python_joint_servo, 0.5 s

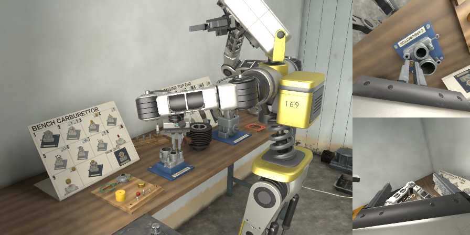R joints 83 10 -30 127 -112 72 44, 294 82 1421, 27 96 -7, 95 -27 -15, 110. L joints 80 39 -98 110 -102 80 -156, 391 128 922, 0 0 -100, 75 66 0, 12. Torso joints 478. Base. Camera -371 1106 1482, 58 -75 -33, -79 -61 -2
right.servo_j([1.449, 0.178, -0.525, 2.213, -1.955, 1.252, 0.769])
right.gripper.move(0.110)
left.servo_j([1.398, 0.675, -1.708, 1.923, -1.783, 1.390, -2.720])
left.gripper.move(0.012)
torso.move(0.478)
base.move(0.000, 0.000, 0.000)

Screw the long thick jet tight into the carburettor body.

left.servo_j([1.323, 0.684, -1.619, 1.927, -1.821, 1.446, -1.603])
left.gripper.move(0.017)
